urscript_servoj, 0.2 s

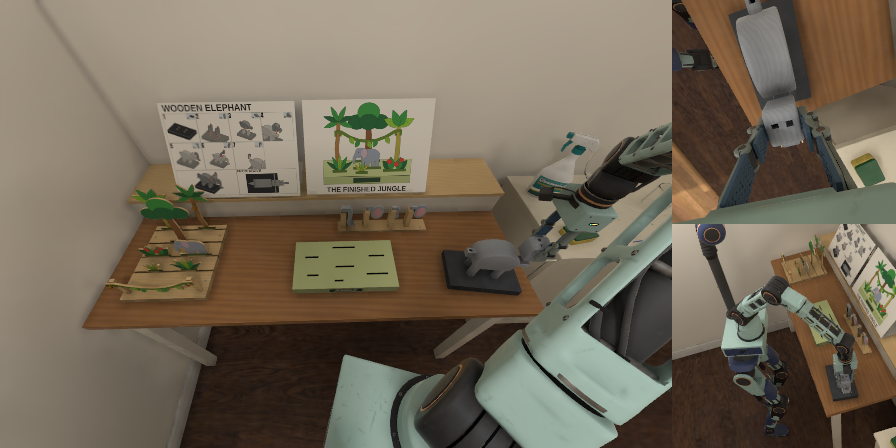R joints 36 39 7 90 -6 51 -125, 496 -283 175, 0 0 -100, 99 14 0, 43. Torso joints 417. Base. Camera -7 153 747, 61 15 -78, 24 -97 0
servoj([0.6326, 0.6844, 0.1238, 1.5743, -0.1014, 0.8928, -2.1793])
rq_move(176)
set_torso([0.417])
set_base([0.000, 0.000, 0.0000])

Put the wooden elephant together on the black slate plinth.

servoj([0.6322, 0.6853, 0.1233, 1.5752, -0.1011, 0.8903, -2.1777])
rq_move(203)
